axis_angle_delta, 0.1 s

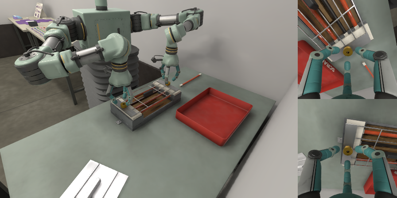R 456 -144 118, 0 0 -100, 29 96 0, 46, tips 0 -31 147, 27 15 147, -27 15 147. L 429 168 117, 0 0 -100, -100 -4 0, 46, tips 0 31 146, 27 -15 147, -27 -15 147. Base. Camera 963 -407 525, -63 52 -58, 62 79 3

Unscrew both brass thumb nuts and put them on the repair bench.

right position: 0.2 0.3 -0.2; rotation: 0.12 -0.02 -0.99 0.7; gripper: 4.6; thumb: 0.0 0.0 -0.1; index: 0.0 0.0 -0.1; middle: 0.0 0.0 -0.1
left position: 0.0 0.3 -0.1; rotation: 0.00 0.02 -1.00 3.5; gripper: 4.5; thumb: 0.0 0.0 0.0; index: 0.0 0.0 0.0; middle: 0.0 0.0 0.0
base: 0.0 0.0 0.0
